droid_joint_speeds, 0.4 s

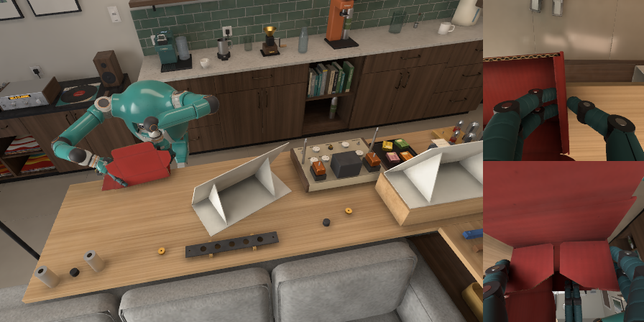R joints 95 55 -44 93 113 -70 -133, 541 -4 900, -9 76 -64, -99 -12 0, 126, tips 0 -79 144, 12 64 146, -12 66 147. L joints 135 73 -84 104 -70 94 156, 501 194 927, -1 4 -100, -11 99 4, 9, tips 0 13 143, 12 -15 145, -12 -12 144. Torso joints 326. Base. Camera 1511 638 1854, -73 -5 -68, 0 100 -7

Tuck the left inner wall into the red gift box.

[0.00, 0.00, 0.00, 0.00, 0.00, 0.00, 0.00, 0.01, 0.000, 0.004, 0.002, 0.000, 0.000, 0.000, 0.000, 0.000, 0.000, 0.08, 0.03, 0.09, -0.08, 0.10, 0.10, -0.05, 0.93, 0.000, 0.000, 0.000, 0.000, 0.000, 0.000, 0.000, -0.005, 0.003, 0.000, 0.000, 0.000, 0.000]
